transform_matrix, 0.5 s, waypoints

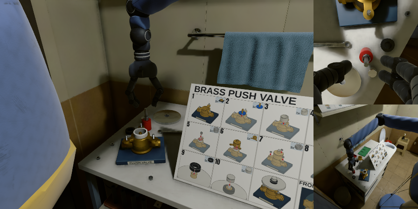R 764 66 935, -1 0 -100, -24 97 0, 50, tips 0 -37 176, 15 36 178, -15 35 178. Camera 70 -281 1276, 84 36 -42, 37 -93 -4
matrix: -0.970 -0.244 -0.015 0.764 -0.244 0.970 -0.003 0.066 0.015 0.000 -1.000 0.935; gripper: 0.050; thumb: 0.000 -0.037 0.176; index: 0.015 0.036 0.178; middle: -0.015 0.035 0.178

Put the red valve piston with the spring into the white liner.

matrix: -0.970 -0.242 -0.008 0.769 -0.242 0.970 -0.001 0.067 0.007 0.001 -1.000 0.934; index: 0.015 0.035 0.178
